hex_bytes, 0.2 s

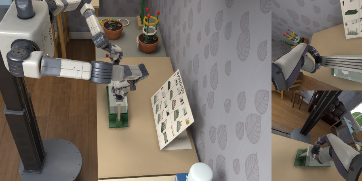R -9 1259 1199, 0 100 -1, -98 1 20, 21, tips 14 28 124, 24 64 126, 6 64 125, -10 40 63, -21 39 57. L -44 1260 1509, 0 100 0, -78 0 -62, 21, tips 16 -29 123, 24 -66 125, 6 -65 124, -10 -40 62, -21 -39 56. Camera 2295, 5 71 70, 100 -7 0

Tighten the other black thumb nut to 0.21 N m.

80A7FD80180280BCFAEE68008008007FF7F38008008008008008007F080A8057EB7FB8008047F37FCCD4EFC8008008007FF8108017FD8168018018017EE7FC7FF7EC
